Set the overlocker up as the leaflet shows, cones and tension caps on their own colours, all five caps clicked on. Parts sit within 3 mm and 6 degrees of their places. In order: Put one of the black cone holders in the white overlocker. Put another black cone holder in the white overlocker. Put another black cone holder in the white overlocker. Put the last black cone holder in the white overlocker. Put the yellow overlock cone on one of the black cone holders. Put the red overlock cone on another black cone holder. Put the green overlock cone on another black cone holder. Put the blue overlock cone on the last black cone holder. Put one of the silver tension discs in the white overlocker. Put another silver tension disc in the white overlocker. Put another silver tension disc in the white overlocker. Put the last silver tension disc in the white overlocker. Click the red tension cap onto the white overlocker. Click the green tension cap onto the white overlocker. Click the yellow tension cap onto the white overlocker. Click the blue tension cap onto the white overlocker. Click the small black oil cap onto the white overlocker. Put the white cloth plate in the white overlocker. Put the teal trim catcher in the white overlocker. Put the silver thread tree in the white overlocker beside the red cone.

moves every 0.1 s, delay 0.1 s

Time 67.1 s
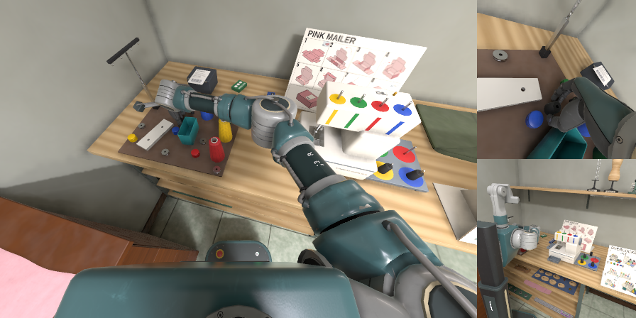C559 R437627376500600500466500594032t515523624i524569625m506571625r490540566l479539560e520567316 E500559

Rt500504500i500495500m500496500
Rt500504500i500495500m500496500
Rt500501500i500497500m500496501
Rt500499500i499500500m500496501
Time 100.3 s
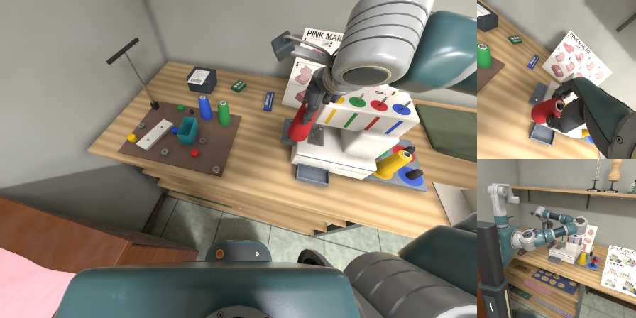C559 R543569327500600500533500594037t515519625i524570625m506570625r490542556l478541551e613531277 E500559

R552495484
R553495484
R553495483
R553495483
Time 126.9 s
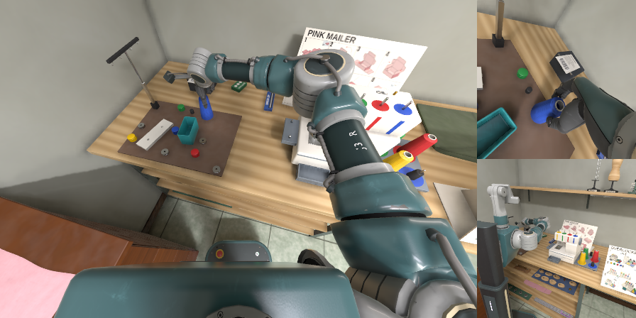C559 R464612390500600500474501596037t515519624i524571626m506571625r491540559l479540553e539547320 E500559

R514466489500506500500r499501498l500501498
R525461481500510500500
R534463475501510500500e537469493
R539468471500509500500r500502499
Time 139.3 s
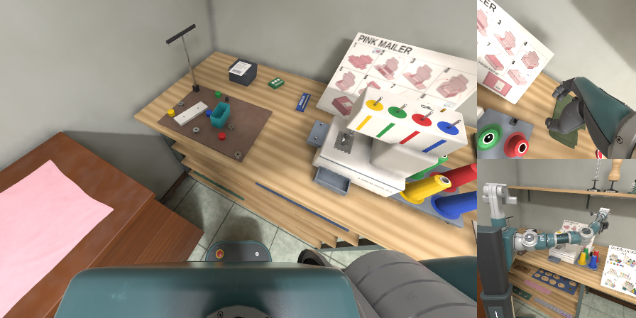C559 R688566327500600500557500582047t515516625i524577625m507578626r490541566l479539559e625543244 E500559

B500500578
B500500582
B500500584
B500500586
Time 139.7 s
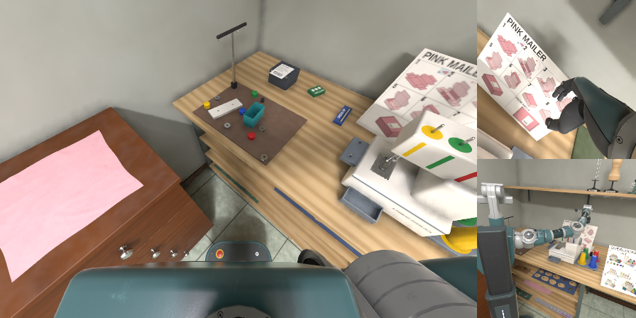C559 R688566327500600500557500582047t515516625i524577625m507578626r490541566l479539559e625543243 E500559

B500500586
B500500586
B500500585
B500500584
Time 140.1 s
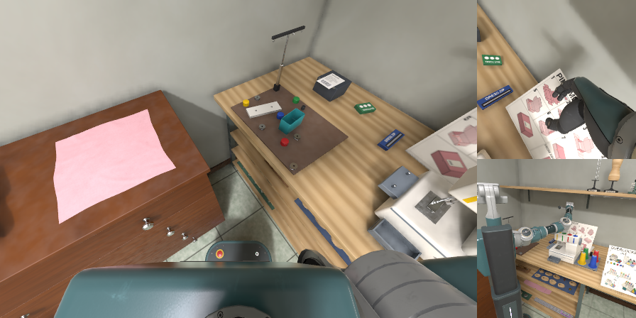C559 R688566327500600500557500582047t515516625i524577625m507578626r490541566l479539559e625543243 E500559

B500500582
B500500579
B500500574
B500500569
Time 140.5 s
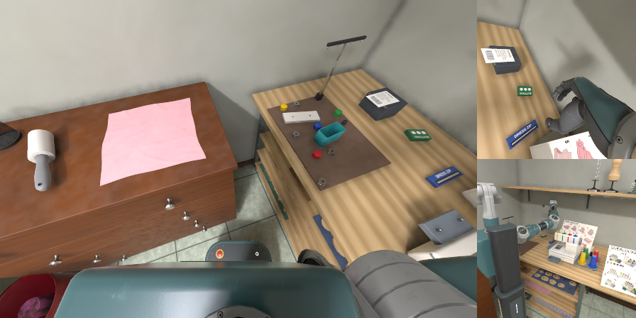C559 R688566327500600500557500582047t515516625i524577625m507578626r490541566l479539559e625543244 E500559

B500500564
B500500559
B500500552
B500500545
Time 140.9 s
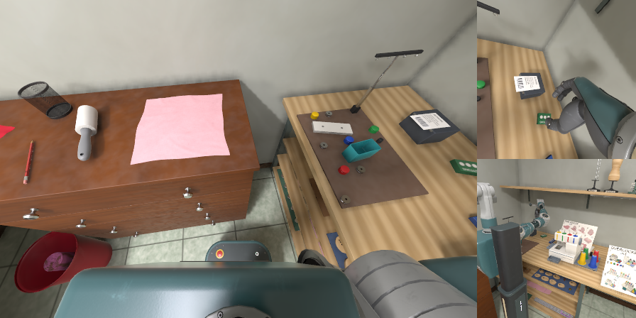C559 R688566327500600500557500582047t515516625i524577625m507578626r490541566l479539559e624543247 E500559

B500500538
B500500530
B500500522
B500500513
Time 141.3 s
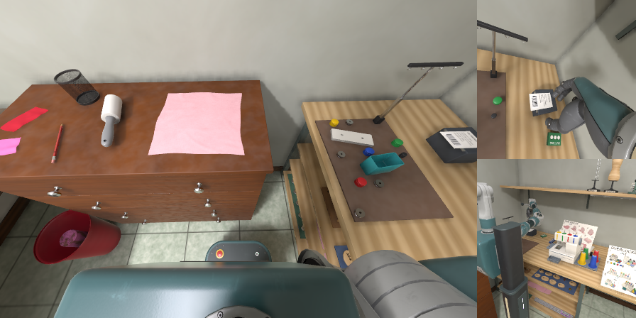C559 R688565327500600500557500582047t515516625i524577625m507578626r490541566l479539559e625543246 E500559

B501500506
B506506501
B515515499
B521522499
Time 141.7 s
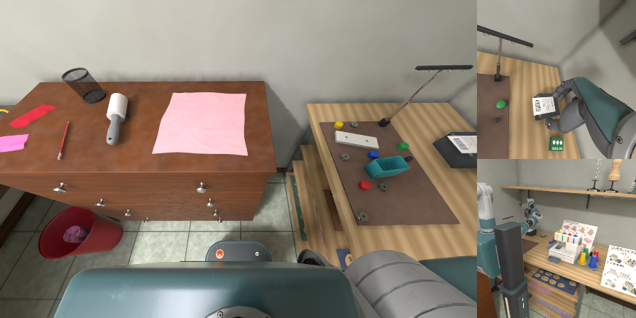C559 R688566327500600500557500582047t515516625i524577625m507577626r490541566l479539559e624544248 E500559

B520521500
hold
hold
R504501493
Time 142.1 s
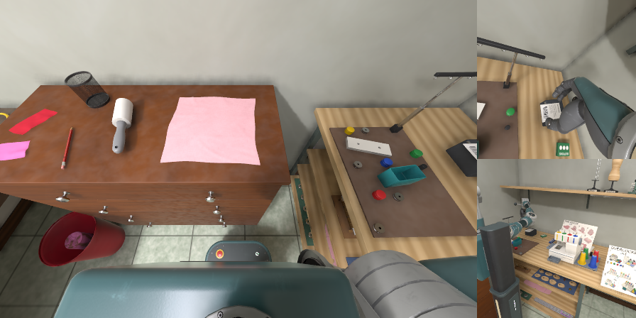C559 R689565327501600499557500582047t515516625i524577625m507578626r490541566l479539559e626543246 E500559

hold
hold
hold
hold
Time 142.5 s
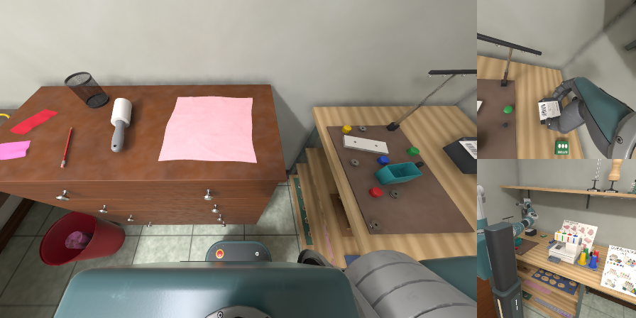C559 R688565327500600500557500582047t515516625i524577625m507578626r490541566l479539559e624544247 E500559

hold
hold
hold
hold
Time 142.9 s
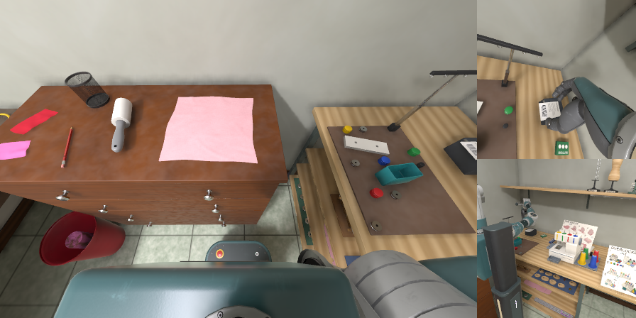C559 R688565327500600500557500582047t515516625i524577625m507578626r490541566l479539559e624543247 E500559

R491506504500502500500
R483514509500504500500
R474522516500507500500
R468528520500509500500
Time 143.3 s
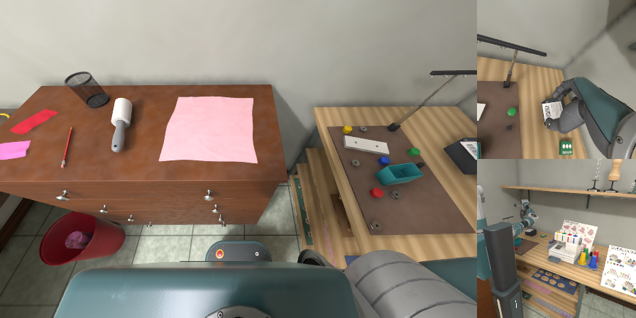C559 R684569330500600500560500580047t515516625i524577625m507578626r490541566l479539559e625545246 E500559

R463532523500511500500
R461533522500512500500
R460533522501514500500
R460533522501515500500
